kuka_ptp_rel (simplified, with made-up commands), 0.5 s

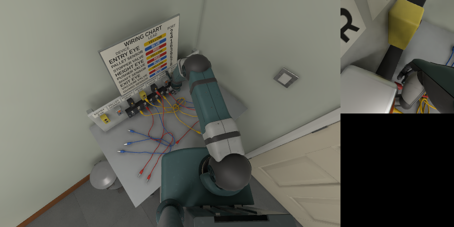R joints -12 72 77 19 82, 649 166 51, -4 60 -80, 40 -72 -56, 13, tips 17 27 106, 17 67 108, 6 44 75. Torso joints 859. Camera 5 172 941, 47 -1 -88, -2 -100 0

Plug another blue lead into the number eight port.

PTP_REL {A1 5.35, A2 -7.98, A3 15.01, A4 -9.64, A5 -8.52}
GRIP(9.7)
SET_thumb({thumb_x 1.0, thumb_y 1.1, thumb_z 0.1})
SET_index({index_x 0.0, index_y -1.5, index_z 0.1})
SET_middle({middle_x 0.1, middle_y -0.3, middle_z -0.8})
